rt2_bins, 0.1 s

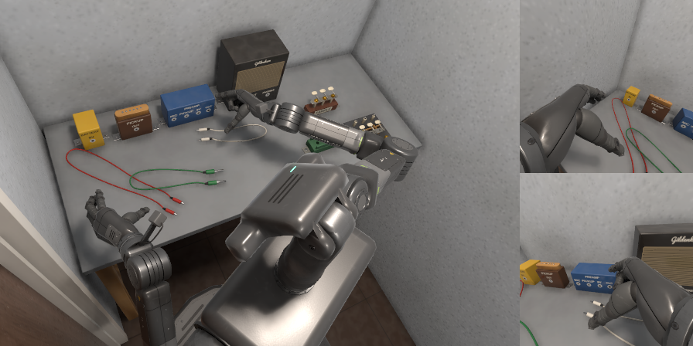R 442 -397 945, 54 47 -70, 80 -56 24, 72, tips 15 -12 123, 15 106 124, 6 43 75, -10 40 67, -21 39 60. L 422 14 977, 48 -63 -60, -87 -44 -23, 96, tips 15 12 123, 21 -106 124, 4 -106 125, -13 -107 122, -28 -104 102. Base. Camera 13 231 1854, 20 -50 -85, -79 -59 16

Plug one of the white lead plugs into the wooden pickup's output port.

0 126 128 126 133 131 126 65 128 128 128 128 128 128 128 128 128 128 128 128 128 128 128 128 128 128 128 128 128 0 128 128 128 128 128 128 128 128 128 128 128 128 128 128 128 128 128 128
